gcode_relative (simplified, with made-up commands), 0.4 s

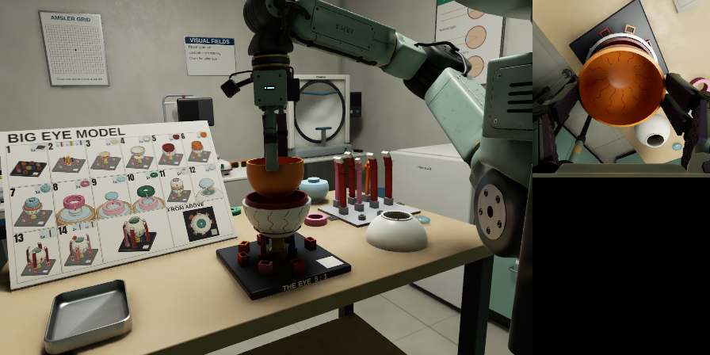R 498 251 197, 0 0 -100, 94 -35 0, 99. Base. Camera -59 412 282, 95 -25 -20, -26 -96 -4

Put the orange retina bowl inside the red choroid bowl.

G91 G1 X0.5 Y-1.2 Z-17.3 A-0.1 B-0.4 C0.0 S90.0
